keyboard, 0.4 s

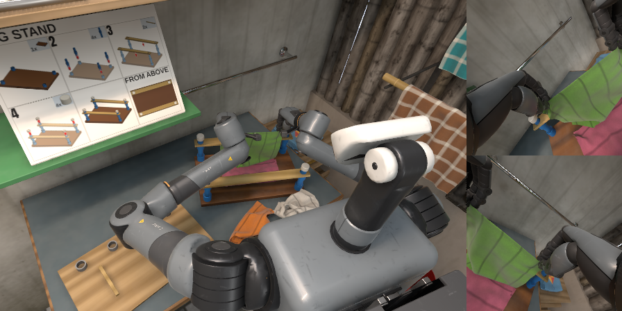R 221 719 856, -9 95 30, -26 -31 91, 0, tips 15 39 122, 24 49 124, 6 49 124, -13 48 121. L 31 722 817, -2 95 31, 7 31 -95, 0, tips 17 -47 122, 25 -59 124, 6 -55 125, -13 -51 121. Base. Camera 1730, 5 71 70, 100 -7 0

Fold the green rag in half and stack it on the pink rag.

R> d4 f20 s20 L> d4 f20 s20
